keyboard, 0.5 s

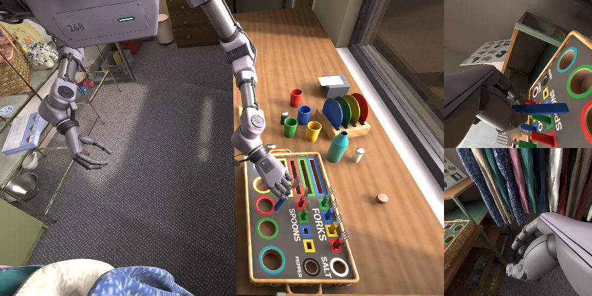R -450 578 475, 72 69 2, -11 13 -99, 26, tips 15 26 125, 22 67 125, 5 67 125, -13 68 122, -33 68 109. L 139 676 359, 59 77 -24, -13 38 91, 3, tips 15 -33 124, 21 -58 126, 5 -45 62, -12 -43 56, -28 -40 51. Base. Camera 851, -7 77 64, 100 9 0

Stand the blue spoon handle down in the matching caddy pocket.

R> x1 L> d50 r2 s69 i7 q3 l17 x3
